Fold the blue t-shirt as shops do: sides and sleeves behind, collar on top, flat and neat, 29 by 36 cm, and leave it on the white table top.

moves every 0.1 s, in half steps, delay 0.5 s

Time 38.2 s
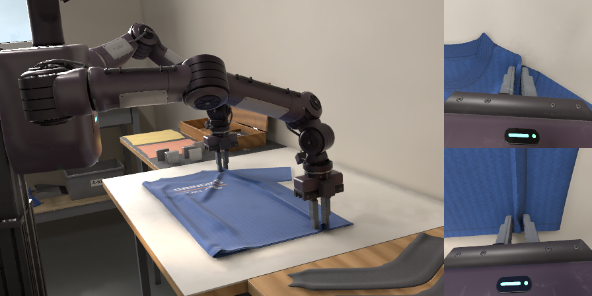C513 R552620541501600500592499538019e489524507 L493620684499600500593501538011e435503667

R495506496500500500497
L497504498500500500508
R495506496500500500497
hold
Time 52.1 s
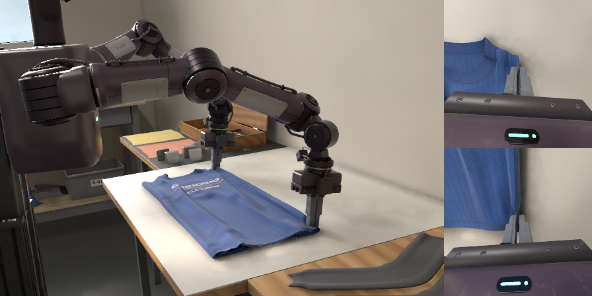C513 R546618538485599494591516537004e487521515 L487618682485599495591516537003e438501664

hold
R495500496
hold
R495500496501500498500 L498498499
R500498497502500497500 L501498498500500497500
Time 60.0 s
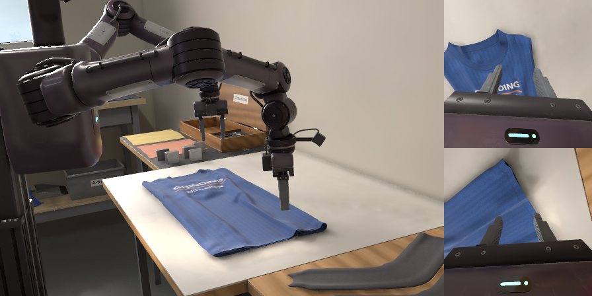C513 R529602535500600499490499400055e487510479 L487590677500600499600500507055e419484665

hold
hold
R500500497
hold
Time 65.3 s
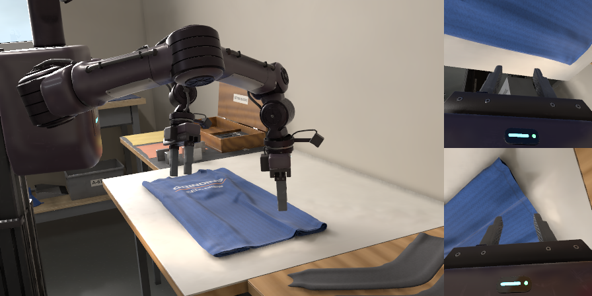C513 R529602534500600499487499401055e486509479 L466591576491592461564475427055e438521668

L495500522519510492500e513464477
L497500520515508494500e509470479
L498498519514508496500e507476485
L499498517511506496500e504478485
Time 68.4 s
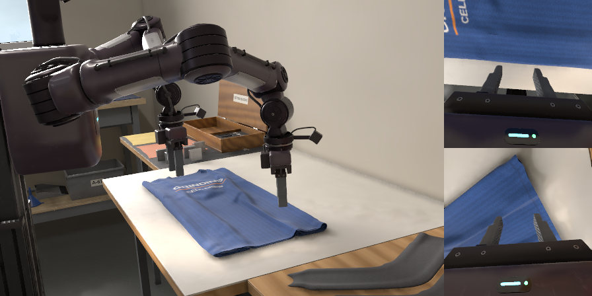C513 R529602542500600499493499400055e490509484 L462592588500600500538500407055e444498654

L507498482499508499500 B500498520
L510500482500508500500 B500497521
L511500482500508500500 B500497522
L510498481500510500500 B500498523
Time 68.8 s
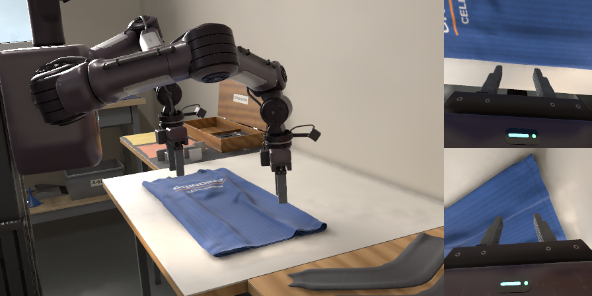C513 R529602548500600499498499400055e493509488 L463592587500600500538500408055e441497653

L508498482500510500500 B500498523
L509498482500508500500 B500497523
L509498480499510498500e514494479 B500497524
L510500477499510498500 B500497524
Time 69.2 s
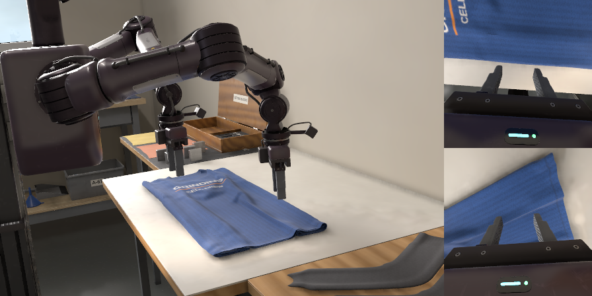C513 R529602556500600499504499400055e497509494 L463592587500600500538500407055e438497651

L512500479500510500500 B499497524
L510498480500510500500 B499497524
L511498480500510500500 B500498524
L510498479500510500500 B500498524
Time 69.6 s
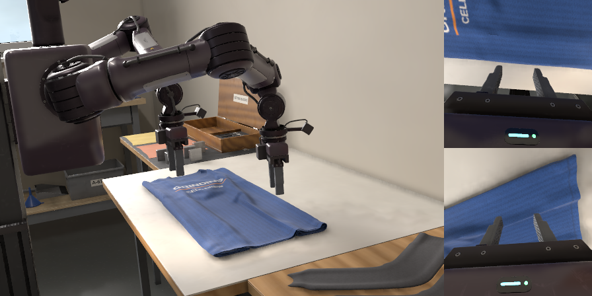C513 R528602565500600499511499401055e501509500 L463592588499600500538500408055e434497650

L510500479500508500500 B500497524
L509500480499508498500 B500497524
L510498481499510498500 B500497524
L510498481500510500500 B500497523
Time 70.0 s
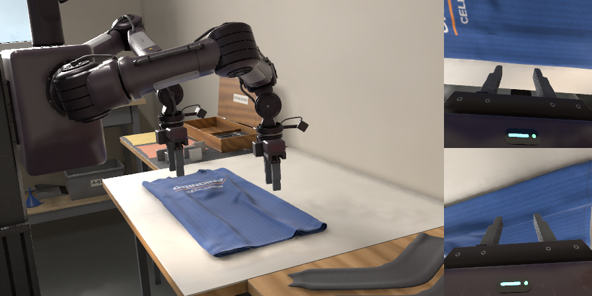C513 R527602574500600499518499402055e504509508 L463592587500600500538500407055e430496647

L508498482500510500500 B500498522
L509500482500508500500 B500498521
L507500483500508500500 B500498521
L508498483500508500500 B499498520
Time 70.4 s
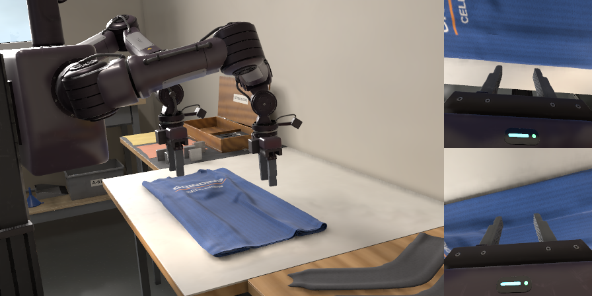C513 R525602582500600499525499403055e507509515 L463592587499600500538500407055e426496645

L509498485499508498500 B499498519
L506498484501506497500 B500497518
L506498484502506499500 B500498517
L508500488500506500500 B500498516
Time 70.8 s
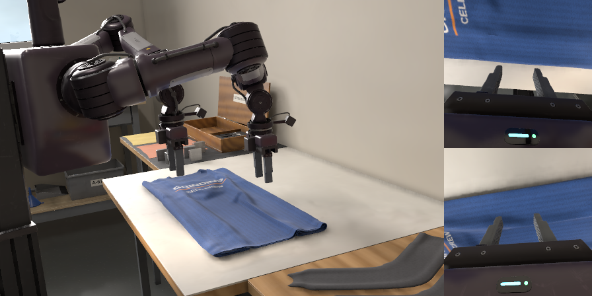C513 R522602591500600499532499405055e509509523 L463592587499600500538500407055e423496643

L505500490500506500500 B500498515
L502498489500506500500 B500498514
L504498488500506500500 B500499513
L503498490 B500499511
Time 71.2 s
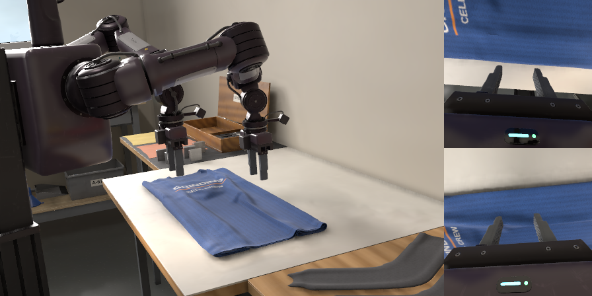C513 R519602597501600499537499407055e510509529 L463592587500600500538500407055e420496641

L502498493499504498500 B500499510
L502498493 B500499509
L502500493500502500500 B500499507
L500500494500502500500 B500499505
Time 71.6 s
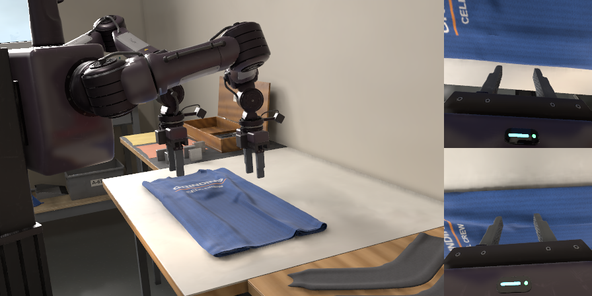C513 R517602603500600499542499409055e511509534 L463592587500600500538500407055e418495639

L499500496500502500500 B500500504
L499498498
B500500501
hold
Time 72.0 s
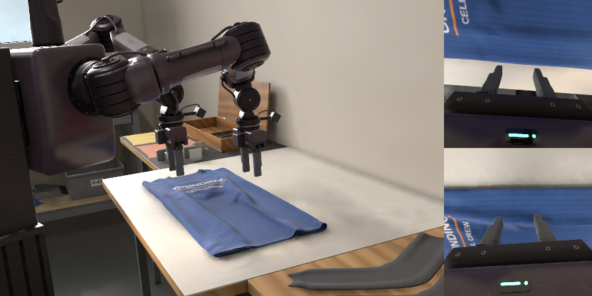C513 R515602607501600499545499411055e512509537 L463592588500600500538500407055e416495639

hold
R501502502500502500500 L498510501
R503506503 L498522501
R506510505500504500500 L498528501
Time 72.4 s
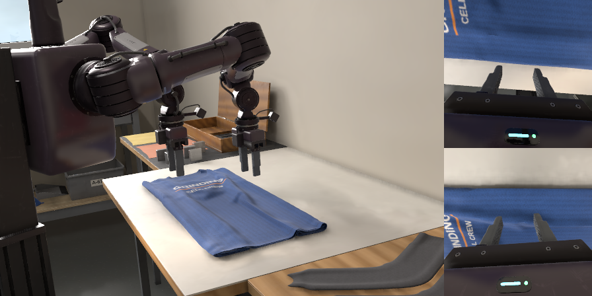C513 R514602608501600499546499411055e512509539 L463592587500600500538500408055e416496638

R508514506 L498532501
R506516505500504500500 L496536501
R506518505500506500500 L496538501
R505520503502506499500 L498540501
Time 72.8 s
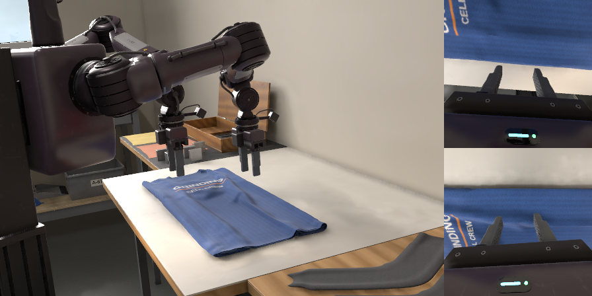C513 R515603609500600500546499411055e512509539 L463593588500600500538500408055e416496638

R502524501502506499500 L498540499
R500526500500506500500 L498538499
R499524502500504500500 L498538501
R498524501 L496536501
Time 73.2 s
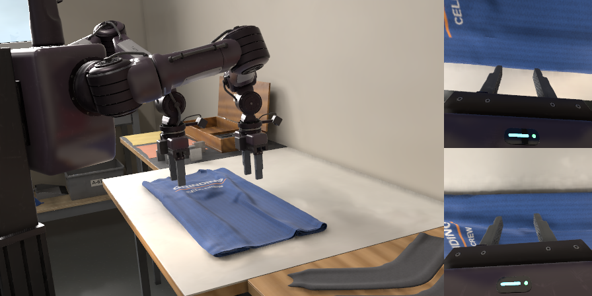C513 R517606610500600499543499410055e511511541 L463600588500600500538500408055e418500638

R498526501 L496532499
R496524499 L498528499
R496520499 L498524501
R498510499 L498514501
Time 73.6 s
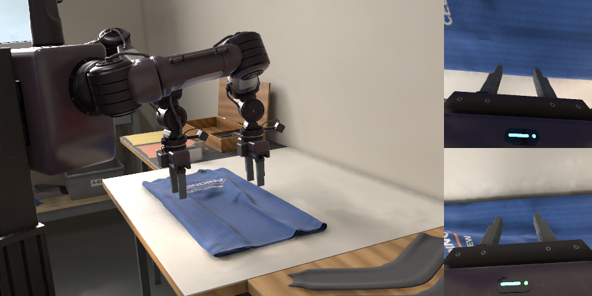C513 R518611610500600500539500408055e512515542 L463609588500600500538500408055e421506638

hold
R498500499
hold
hold
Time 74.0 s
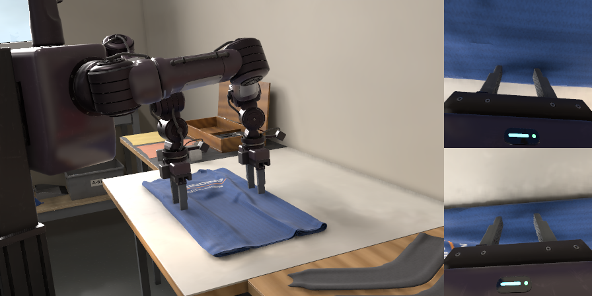C513 R518617611500600500539500408055e511518543 L463616588500600500538500408055e422510637

hold
R496496501 L496498501
hold
R496498501
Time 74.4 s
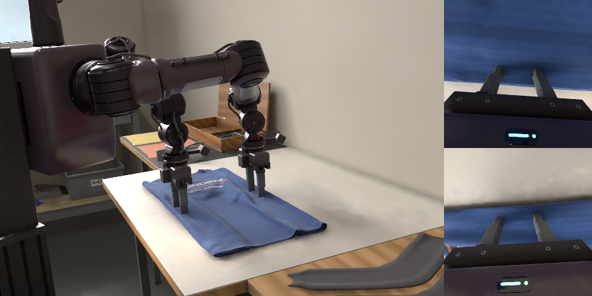C513 R518619611500600500538500408055e511519543 L463619588500600500538500408055e423511637

hold
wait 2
L498500501
R498502501
R498506501 L496502501
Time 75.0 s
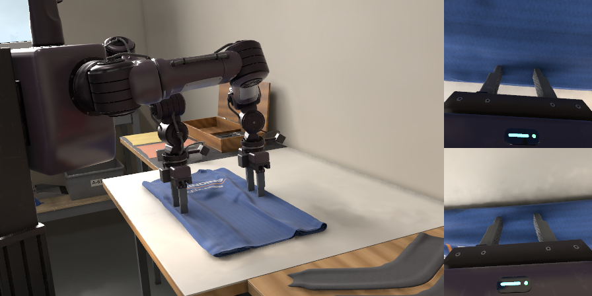C513 R518619611500600500538500408055e511519543 L463619588500600500538500408055e423511637

R496506499
R496506499
R498506499 L498502501
L498504501
hold
L498502501
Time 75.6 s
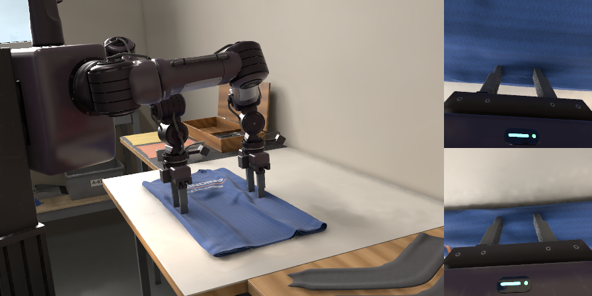C513 R518620611500600500538500408055e511519544 L463619588500600500538500408055e423512637

L498504501
hold
hold
R498504499500500500497 L498502501500500500497
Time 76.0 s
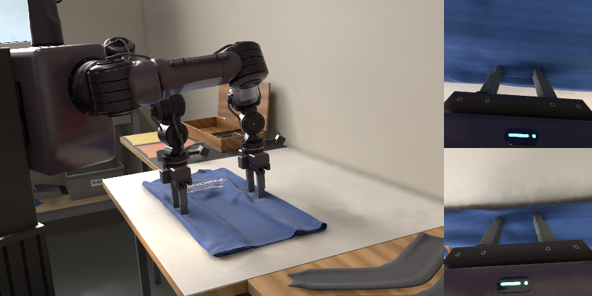C513 R518620611500600500538500408055e511520544 L463620588500600500538500408055e423512637

hold
L498504501
R496504499500500500497 L498504501500500500496
L498504501500500500508
R498504499500500500497 L498504499500500500497
hold
R498504499500500500497
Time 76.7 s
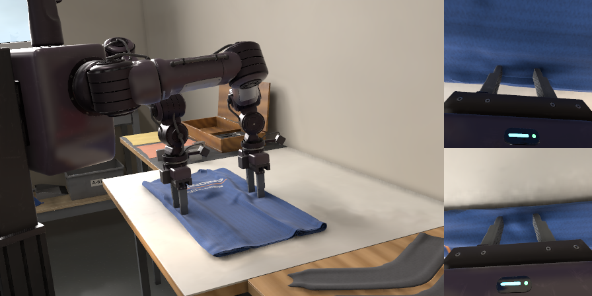C513 R518620611500600500538500408052e511520544 L463620588500600500538500408055e423512637

hold
R498504499500500500497
L498504501500500500497
R498504499500500500497
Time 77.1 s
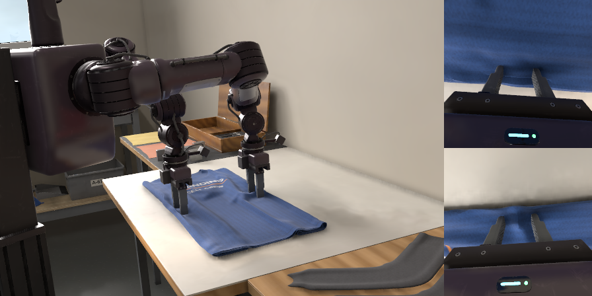C513 R518620611500600500538500408046e511520544 L463620588500600500538500408051e423512637

L496504501500500500497
R498502499500500500497
R498504499 L498504501500500500497
R498504499500500500497
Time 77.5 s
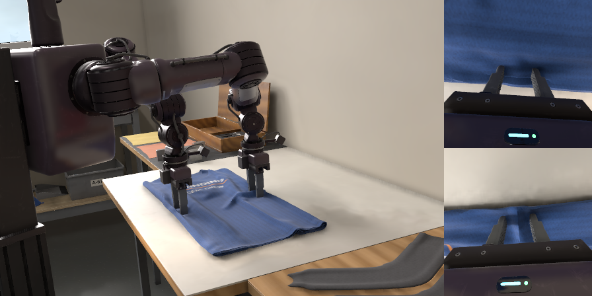C513 R518620611500600500538500408040e511520544 L463620588500600500538500408045e423512637

L498504499500500500497
R498504499500500500497
L498502501500500500497
R498504499500500500497 L498504501
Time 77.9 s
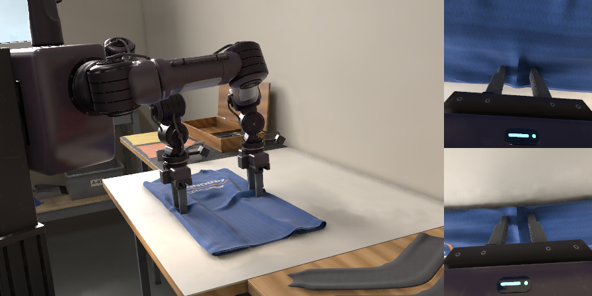C513 R518620611500600500538500408035e511520544 L463620588500600500538500408040e423512637

L496504501500500500497
R498504499500500500497
L498504499500500500497
R498504499500500500497
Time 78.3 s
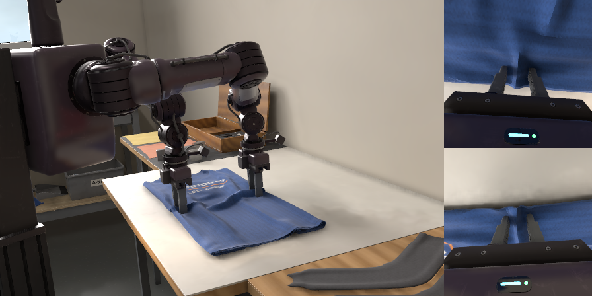C513 R518620611500600500538500408029e511520544 L463620588500600500538500408037e423512637

L498504499500500500497
R498504499500500500497
L496504501500500500497
R498506499500500500497
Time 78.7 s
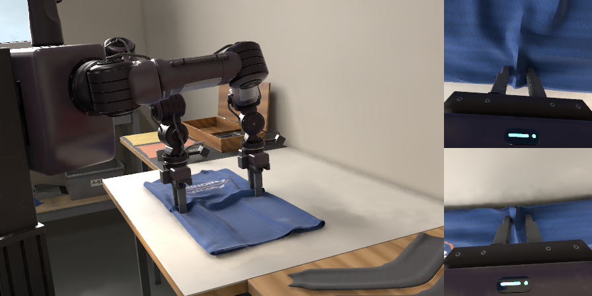C513 R518620611500600500538500408024e511520544 L463620588500600500538500408029e423512637

L498504501500500500497
R498504499
R498504499500500500497 L498504499500500500497
hold
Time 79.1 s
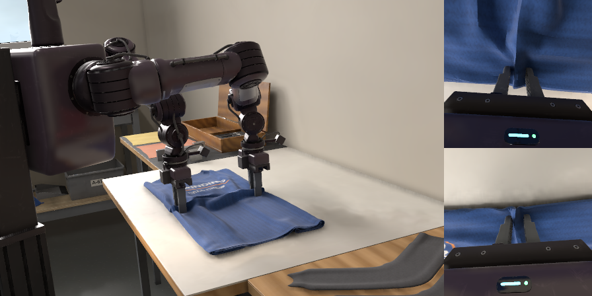C513 R518620611500600500538500408019e511520544 L463620588500600500538500408024e423512637

L498504499500500500497
hold
L496504501498500501497
hold
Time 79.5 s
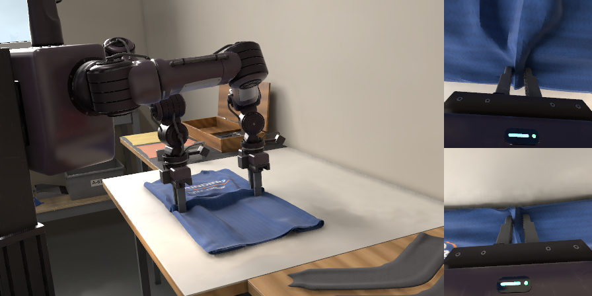C513 R518620611500600500538500408015e511520544 L463620588500600500538500408019e423512637

L498506499500500500497
L498504499
R499504498500500500497
R498504499500500500496
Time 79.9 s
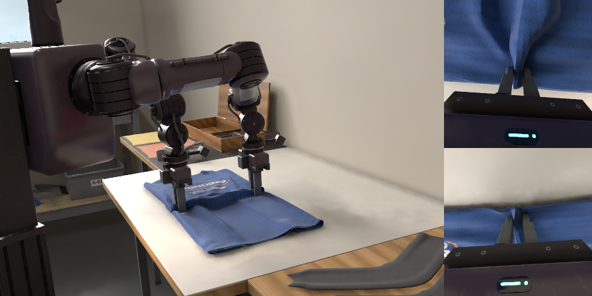C513 R518620611500600500538500408015e511520544 L463620588500600501538500408017e423512637

R498504499499500498508
R498506499499500498497
L498502499
hold
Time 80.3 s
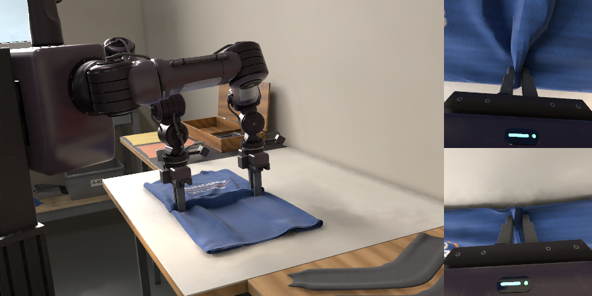C513 R518620611500600500538500408015e511520544 L463620588500600500538500408012e423512637

R499504496
hold
L498504499
R498506499
hold
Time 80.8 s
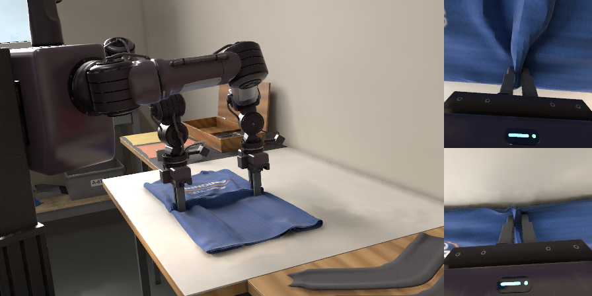C513 R518620611501600500538500408012e511520544 L463620588500600500538500408012e423512637

hold
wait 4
R498504499498500501494 L498504499500500500494
R498504499500500500494 L498504499500500500494
R498504499500500500494 L498502499498500501494
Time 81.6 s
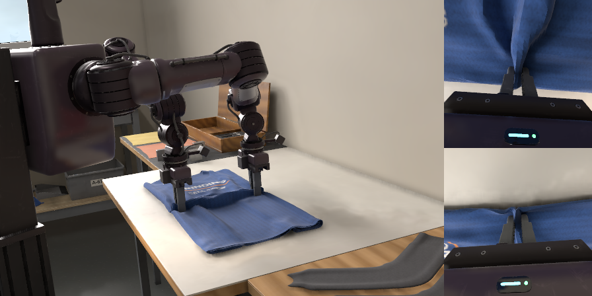C513 R518620611501600500538500408011e511520544 L463620588500600500538500408012e423512637

R498502499500500500495 L496502501
R497494503501500502500 L495494504500500500500
R496484507502500501500 L492484507502500501500
R495476510502500501500 L493476511504500501500
R493472511503500503500 L491474511504502501500
R491472511505500503500 L489474514503502503500
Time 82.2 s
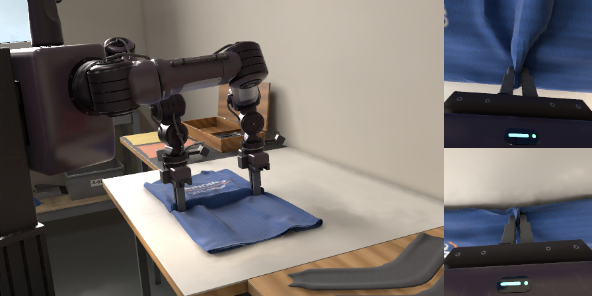C513 R518620611500600500538500408006e511520544 L463619588500600500538500408012e423512637

R489472514504500501500 L490474515505500503500
R491472517507500502500 L491474517507500502500
R489472520507500502500 L489472520507500502500
R489472520505500503500 L488472522505500503500
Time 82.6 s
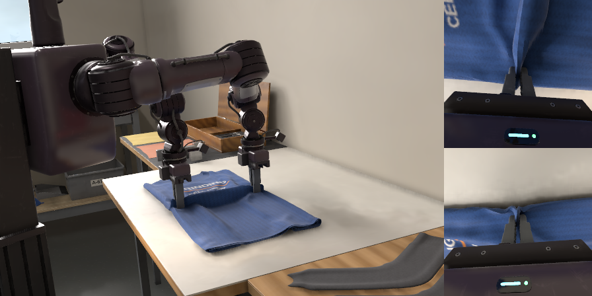C513 R517617613499600501538501408006e511518544 L462617590499600502539502408008e422510638

R486472523507500502500 L488472524507500502500
R486470525507500502500 L486472525507500504500
R486470525507500504500 L486472525507500504500
R485470527507500504500 L485472527507500504500
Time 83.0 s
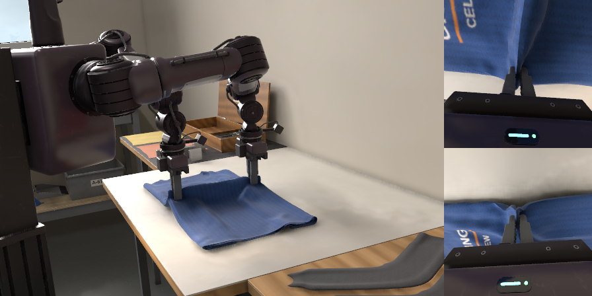C513 R516611616497600505538506408006e511516543 L460611593498600505538506408008e420506638

R486470529507500502500 L484470530509500503500e488462493
R484470532509500502500 L484470532509500503500e484450488
R482468532509500503500 L484470532507500504500e483460492
R482468532507500504500 L484470532507500504500e483470499
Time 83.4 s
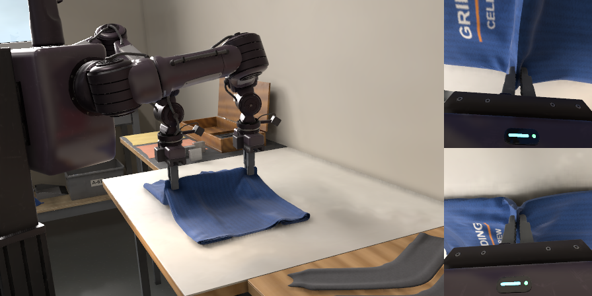C513 R514605621495599510538511408006e511514543 L458605598495599510538511408008e417501639

R483470534507500504500 L483468534509500503500e482466495
R483470534509500503500 L482468537509500503500e480458487
R481468535509500503500 L483468534509500503500e480464489
R481466535509500503500 L483466534509500503500e482474495
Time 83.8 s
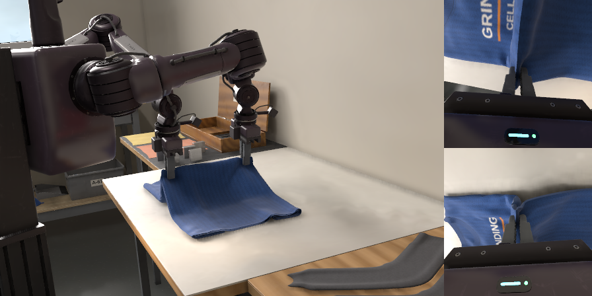C513 R511599628493598516538517409006e510513544 L456599605493598516538518409008e414493638

R483466534509500503500 L481468535509500503500e482476497
R484464536509500503500 L484466536509500503500e481468487
R483464534509500503500 L483466534510500505500e481462478
R482464532509500503500 L482464532510500505500e482468480
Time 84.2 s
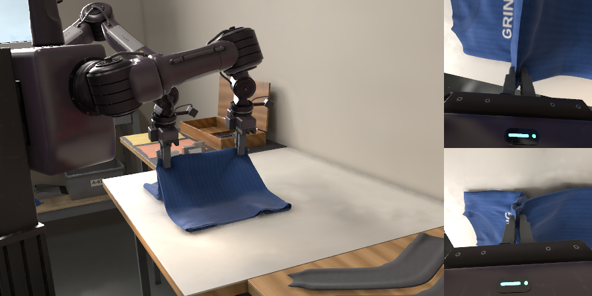C513 R508592635490597522537524410006e508511547 L452592613490597522537524410008e410485637

R482464532509500503500 L484464532509500503500e480476489
R484464532509500503500 L484464532509500503500e481480493
R484464532509500503500 L484464532509500503500e480472483
R484464532509500503500 L484464532507500504500e479466473
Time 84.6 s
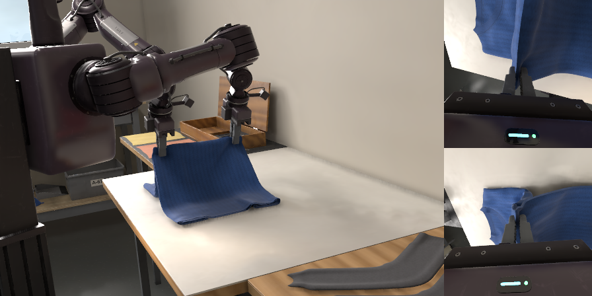C513 R505585643487595528537531412006e506509550 L449585621488595528536531412008e405478635

R484462530509502503500 L484464532507500504500e481472478
R484462530509500503500 L486464529509500503500
R486464529509500503500 L486464529509500503500
R486466529507500504500 L486464529509500503500
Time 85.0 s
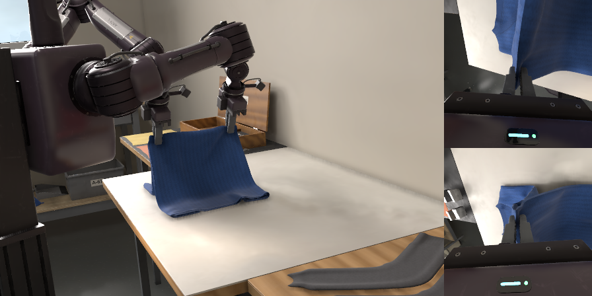C513 R501577651485593534536538415006e504508552 L446577628485593535535538414008e400472632

R485466527507500502500 L486464531509500503500
R485466527509500502500 L486466529507500504500
R485464527509500503500 L485466527507500504500
R485464527507500504500 L487466527509500502500
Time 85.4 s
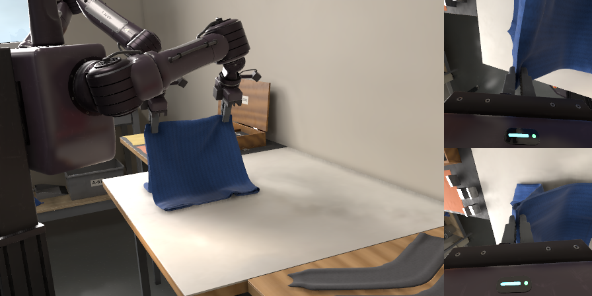C513 R498569658483590541534544417006e502506555 L443569635483590540534543417008e395465628

R486466525507500502500 L486468525509500502500e488484474
R486468525507500502500 L486468525507500504500e489478464
R488468522509500503500 L488468524507500504500e493484471
R489470520509500503500 L488468524507500502500e493490483
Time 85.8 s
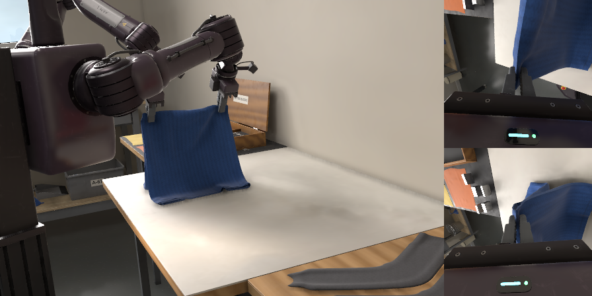C513 R496562665481587545534549420006e498504558 L440562642481587545533549419008e391462626

R489472520507500502500 L488470522507500502500
R488470522507500502500 L489472520507500502500
R487472520507502502500 L489472520507500502500
R489474518505500503500 L489472520507500502500
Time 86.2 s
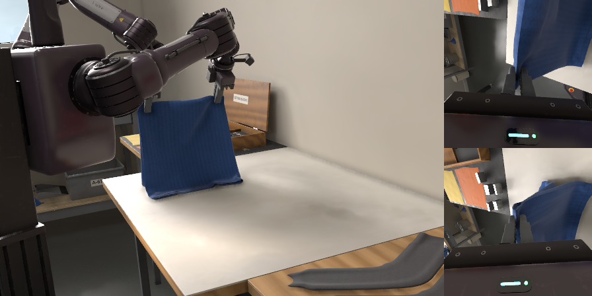C513 R493555671479584549532554422006e494502562 L437555648479584550532554422008e387459621

R490474515505500503500 L491474517507500504500
R490476515507500502500 L491476517
R492476515507500502500 L492476515505500503500
R493478512 L492478515505500503500
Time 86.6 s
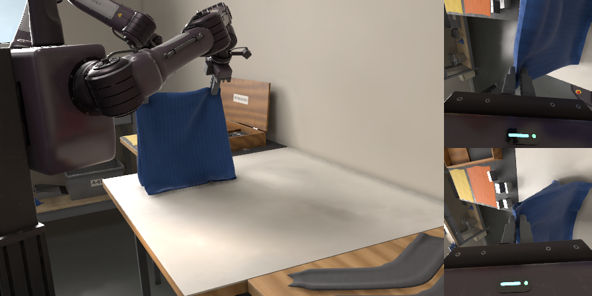C513 R491549676477581553532558425006e490501565 L436549653478582553531558424008e384456618

R491478511504500501500 L491480513505500503500
L493486506504500501500
R497496497
R500498494
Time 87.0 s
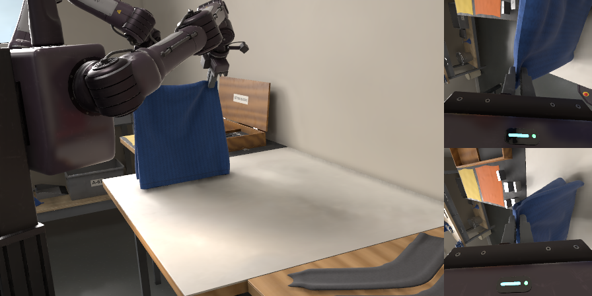C513 R489543682476578557530562428006e486500568 L433543659476579557530562427008e382455616

hold
hold
hold
hold
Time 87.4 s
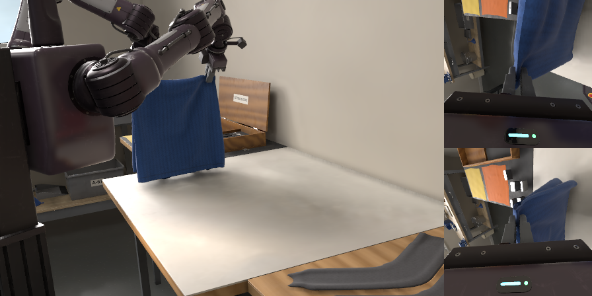C513 R487540685475577559530564429006e482499571 L432539662475577559529564429008e381454615

R500500492 L501498496
L501498496
R500500492
R498498492501500502500 L499498496
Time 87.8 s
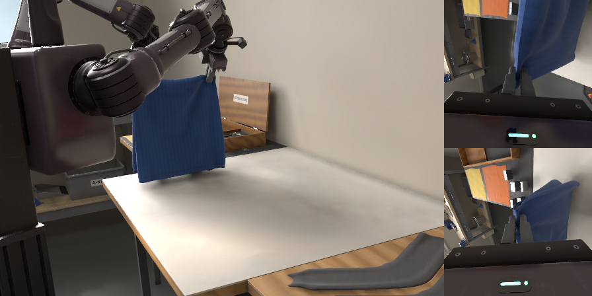C513 R487540685475577559530564429006e482499571 L432539662475577559529564429008e381454615

R496498495
hold
hold
hold
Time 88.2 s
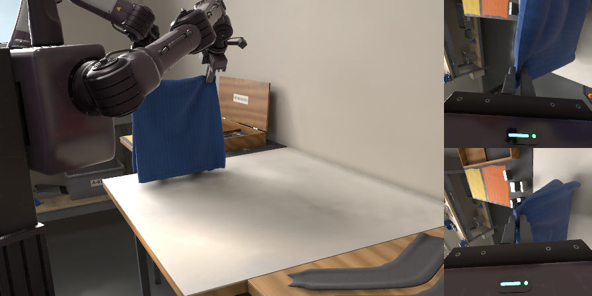C513 R488540685475577559530564429006e482499570 L432539662475577559529564429008e382454614

hold
hold
hold
hold
